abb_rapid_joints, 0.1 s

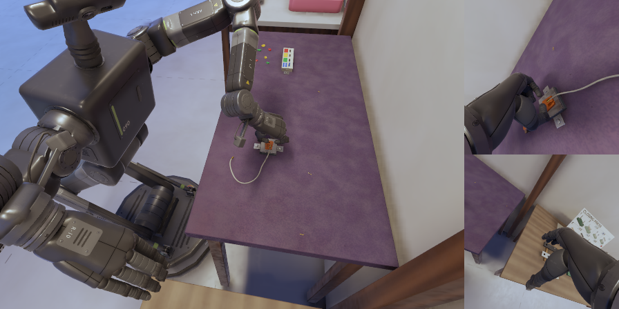R joints 6 85 52 129 -85 102 -144, 332 -379 1055, 0 0 -100, 100 0 0, 96, tips 15 -12 123, 21 106 124, 4 106 125, -13 107 122, -28 104 102. L joints 120 23 -123 114 61 -79 97, 496 124 825, -3 29 -96, -100 -9 0, 7, tips 17 -31 106, 18 -63 108, 7 -44 73, -10 -40 65, -21 -39 59. Torso joints 191. Base. Camera 540 -454 1480, -19 59 -78, 96 26 -3
T_ROB_R: MoveAbsJ [5.8,85.1,52.1,129.2,-85.1,101.7,-143.8], vmax, fine, tool0;
T_ROB_R: g_MoveTo 96.0;
T_ROB_R: Set_thumb [14.9,-12.0,123.1];
T_ROB_R: Set_index [21.1,105.6,124.2];
T_ROB_R: Set_middle [3.9,106.3,125.3];
T_ROB_R: Set_ring [-12.5,106.7,121.6];
T_ROB_R: Set_little [-28.2,104.4,102.2];
T_ROB_L: MoveAbsJ [119.7,22.6,-123.0,114.4,61.0,-79.5,97.0], vmax, fine, tool0;
T_ROB_L: g_MoveTo 7.4;
T_ROB_L: Set_thumb [17.4,-31.0,106.2];
T_ROB_L: Set_index [17.7,-63.3,107.8];
T_ROB_L: Set_middle [6.6,-43.6,73.4];
T_ROB_L: Set_ring [-10.0,-39.8,64.5];
T_ROB_L: Set_little [-21.4,-39.0,58.7];
Set_torso [190.6];
Set_base [0.0,0.0,0.0];

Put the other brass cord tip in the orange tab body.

T_ROB_R: MoveAbsJ [5.9,85.2,52.2,129.1,-85.0,101.8,-143.8], vmax, fine, tool0;
T_ROB_L: MoveAbsJ [120.7,25.9,-122.9,116.3,60.3,-76.8,97.6], vmax, fine, tool0;
T_ROB_L: g_MoveTo 6.1;
T_ROB_L: Set_thumb [17.4,-32.5,105.7];
T_ROB_L: Set_index [17.7,-61.9,107.3];
T_ROB_L: Set_middle [6.6,-43.7,73.5];
T_ROB_L: Set_ring [-10.1,-40.0,65.8];
T_ROB_L: Set_little [-21.1,-39.1,58.8];
Set_base [-0.1,0.1,0.0];
